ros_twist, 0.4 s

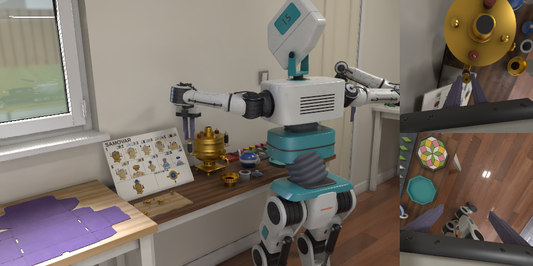R 220 -360 299, 0 0 -100, -85 -53 0, 128. L 514 359 215, 0 0 -100, -77 -64 0, 24. Base. Camera -1276 957 730, 91 -33 -25, -35 -93 -4

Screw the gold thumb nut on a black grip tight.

right_twist: {linear: {x: 0.000, y: 0.000, z: 0.000}, angular: {x: 0.00, y: 0.00, z: 0.00}}
right_gripper: {position: 0.128}
left_twist: {linear: {x: -0.001, y: -0.001, z: 0.000}, angular: {x: 0.00, y: 0.00, z: -0.26}}
left_gripper: {position: 0.000}
cmd_vel: {linear: {x: 0.000, y: 0.000}, angular: {z: 0.000}}
